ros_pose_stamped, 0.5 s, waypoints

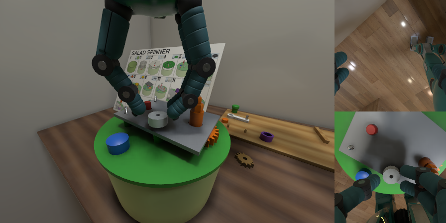R 323 -40 170, -1 1 -100, -22 -98 -1, 25, tips 0 -22 145, 12 21 146, -12 20 146. L 233 419 302, 1 0 -100, -1 -100 0, 112, tips 0 65 146, 12 -64 147, -12 -64 147. Base. Head -14 24. Camera 198 -22 215, 89 -22 -41, -24 -97 0
right_pose: {position: {x: 0.3234, y: -0.0400, z: 0.1701}, orientation: {x: -0.994, y: 0.108, z: 0.004, w: 0.004}}
right_gripper: {position: 0.0252}
right_thumb: {thumb_x: 0.0000, thumb_y: -0.0218, thumb_z: 0.1454}
right_index: {index_x: 0.0115, index_y: 0.0208, index_z: 0.1463}
right_middle: {middle_x: -0.0115, middle_y: 0.0203, middle_z: 0.1461}
left_pose: {position: {x: 0.2332, y: 0.4194, z: 0.3021}, orientation: {x: -1.000, y: 0.004, z: -0.007, w: 0.002}}
left_gripper: {position: 0.1124}
left_thumb: {thumb_x: 0.0000, thumb_y: 0.0655, thumb_z: 0.1458}
left_index: {index_x: 0.0115, index_y: -0.0639, index_z: 0.1469}
left_middle: {middle_x: -0.0115, middle_y: -0.0641, middle_z: 0.1468}
base: {forward: 0.0000, left: 0.0000, turn_left: 0.000}
head: {pan: -0.244, tilt: 0.421}

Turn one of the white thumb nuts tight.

right_pose: {position: {x: 0.3229, y: -0.0405, z: 0.1573}, orientation: {x: -0.994, y: 0.108, z: 0.003, w: 0.002}}
right_gripper: {position: 0.0206}
right_thumb: {thumb_x: 0.0000, thumb_y: -0.0178, thumb_z: 0.1454}
right_index: {index_x: 0.0115, index_y: 0.0178, index_z: 0.1462}
right_middle: {middle_x: -0.0115, middle_y: 0.0173, middle_z: 0.1461}
left_pose: {position: {x: 0.2332, y: 0.4192, z: 0.3019}, orientation: {x: -1.000, y: 0.004, z: -0.007, w: 0.002}}
left_thumb: {thumb_x: 0.0000, thumb_y: 0.0664, thumb_z: 0.1460}
left_index: {index_x: 0.0115, index_y: -0.0643, index_z: 0.1471}
left_middle: {middle_x: -0.0115, middle_y: -0.0645, middle_z: 0.1469}
base: {forward: -0.0001, left: 0.0001, turn_left: 0.000}
